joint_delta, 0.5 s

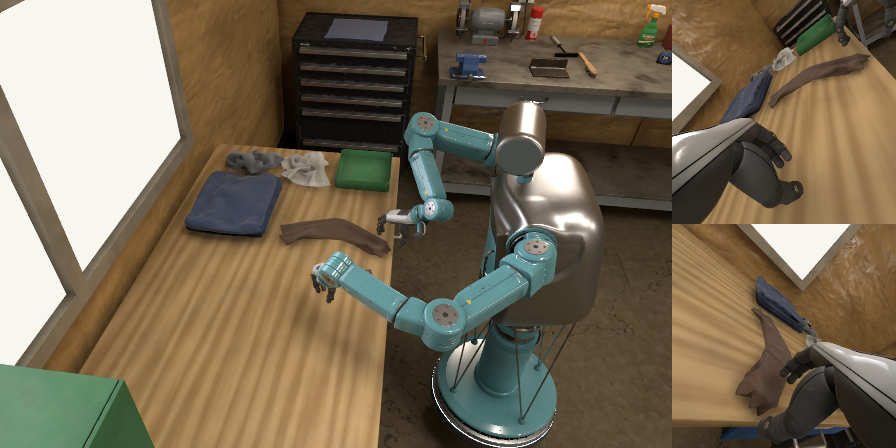R joints 117 5 -112 121 64 -104 144, 454 -50 886, 16 -9 -98, 86 -48 19, 64, tips 15 7 125, 21 86 125, 4 86 126. L joints 92 48 -76 79 99 -62 -29, 619 240 903, 0 0 -100, -57 82 0, 31, tips 15 -24 124, 21 -70 125, 4 -70 125. Torso joints 210. Base. Camera 444 1211 1979, 11 -76 -64, -99 -15 1

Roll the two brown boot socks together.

R487449453492450460545517t500491500i500510500m500510500 L500500500500500500500501t500500500m500501500 B500500500
